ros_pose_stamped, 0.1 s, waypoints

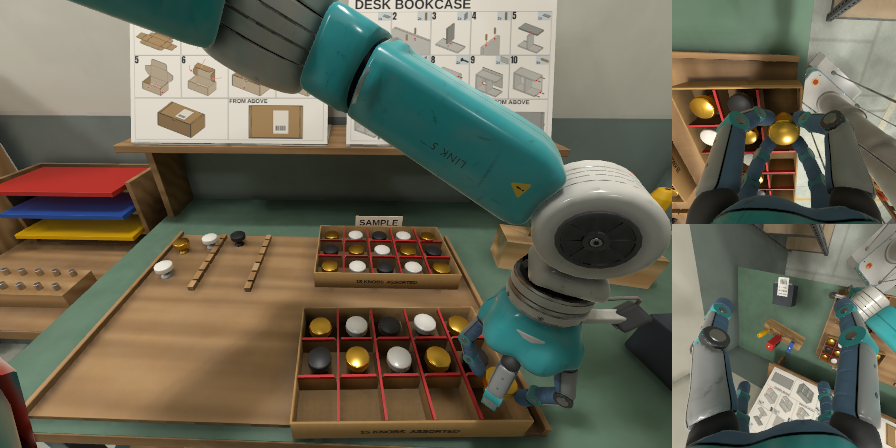R 496 -43 569, 24 -34 -91, 4 94 -34, 126, tips 0 -73 123, 72 0 123, 0 72 123, -72 0 123. L 397 10 88, 0 -2 -100, -14 -99 2, 30, tips 0 22 123, 22 0 123, 0 -21 123, -21 0 123. Base. Head 37 32. Camera 148 54 405, 68 51 -53, 60 -80 0
right_pose: {position: {x: 0.4961, y: -0.0433, z: 0.5686}, orientation: {x: 0.000, y: 0.977, z: -0.176, w: 0.124}}
right_gripper: {position: 0.1261}
right_thumb: {thumb_x: 0.0000, thumb_y: -0.0726, thumb_z: 0.1232}
right_index: {index_x: 0.0724, index_y: 0.0000, index_z: 0.1233}
right_middle: {middle_x: 0.0000, middle_y: 0.0724, middle_z: 0.1233}
right_ring: {ring_x: -0.0724, ring_y: 0.0000, ring_z: 0.1233}
left_pose: {position: {x: 0.3967, y: 0.0098, z: 0.0880}, orientation: {x: 0.998, y: -0.070, z: 0.000, w: 0.008}}
left_gripper: {position: 0.0295}
left_thumb: {thumb_x: 0.0000, thumb_y: 0.0218, thumb_z: 0.1228}
left_index: {index_x: 0.0218, index_y: 0.0000, index_z: 0.1229}
left_middle: {middle_x: 0.0000, middle_y: -0.0211, middle_z: 0.1226}
left_ring: {ring_x: -0.0210, ring_y: 0.0000, ring_z: 0.1229}
base: {forward: 0.0000, left: 0.0000, turn_left: 0.000}
head: {pan: 0.647, tilt: 0.560}

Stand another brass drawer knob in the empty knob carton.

right_pose: {position: {x: 0.4960, y: -0.0431, z: 0.5690}, orientation: {x: 0.000, y: 0.977, z: -0.176, w: 0.124}}
left_pose: {position: {x: 0.3991, y: 0.0043, z: 0.0829}, orientation: {x: 0.997, y: -0.071, z: 0.004, w: 0.004}}
left_gripper: {position: 0.0147}
left_thumb: {thumb_x: 0.0000, thumb_y: 0.0165, thumb_z: 0.1209}
left_index: {index_x: 0.0158, index_y: 0.0000, index_z: 0.1209}
left_middle: {middle_x: 0.0000, middle_y: -0.0121, middle_z: 0.1186}
left_ring: {ring_x: -0.0150, ring_y: 0.0000, ring_z: 0.1209}
base: {forward: -0.0010, left: 0.0000, turn_left: 0.001}
head: {pan: 0.642, tilt: 0.559}
